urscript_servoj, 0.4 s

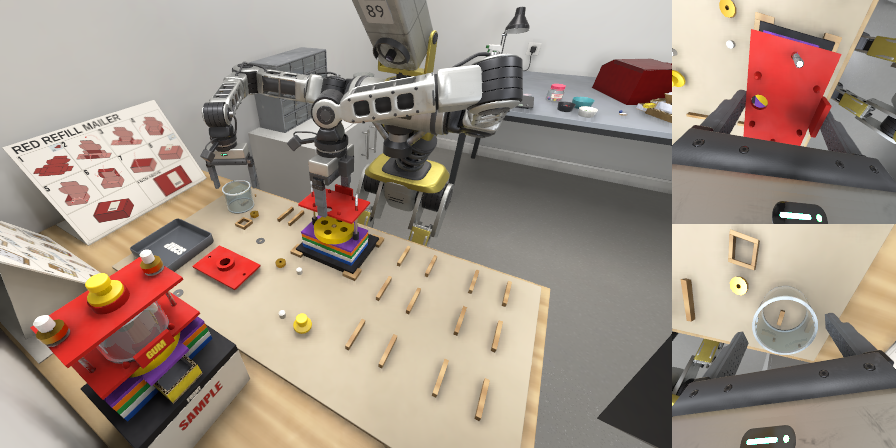R joints 117 74 -117 108 -84 86 2, 397 -365 912, 0 0 -100, 50 -86 0, 102. L joints 120 11 -109 90 -60 80 -19, 418 2 987, 0 1 -100, -100 -1 0, 93. Torso joints 345. Base. Camera 930 336 1398, -66 -43 -62, -52 85 -3
servoj([2.0361, 1.2880, -2.0446, 1.8867, -1.4574, 1.5063, 0.0392]) # right
rq_move(18) # right
servoj([2.0926, 0.2004, -1.9047, 1.5733, -1.0494, 1.3893, -0.3287]) # left
rq_move(39) # left
set_torso([0.345])
set_base([0.000, 0.000, 0.0000])

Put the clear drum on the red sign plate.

servoj([1.9750, 1.2952, -2.0694, 1.8952, -1.5022, 1.4322, 0.0418]) # right
servoj([2.0194, 0.1839, -1.9885, 1.6205, -1.1226, 1.2614, -0.2938]) # left
rq_move(51) # left
set_base([0.000, 0.000, -0.0002])
